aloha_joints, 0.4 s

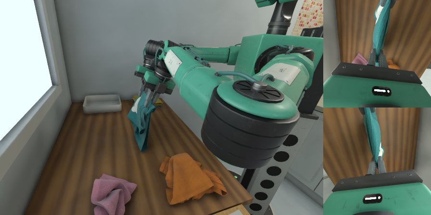R joints 86 2 -84 85 78 -78 -43, 575 183 983, 16 29 -94, 79 54 30, 7. L joints 76 64 -72 130 70 -92 6, 506 286 986, 34 4 -94, -79 -53 -30, 9. Torso joints 611. Base. Camera 334 818 1227, 20 -89 -41, -96 -25 8
[1.329, 1.113, -1.252, 2.270, 1.222, -1.600, 0.109, 0.09, 1.504, 0.027, -1.461, 1.476, 1.363, -1.359, -0.744, 0.06, 0.611, 0.000, 0.000, 0.000]

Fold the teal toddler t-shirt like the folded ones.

[1.338, 1.109, -1.244, 2.256, 1.243, -1.582, 0.012, 0.04, 1.514, 0.050, -1.460, 1.522, 1.337, -1.375, -0.635, 0.04, 0.611, 0.000, 0.000, 0.000]
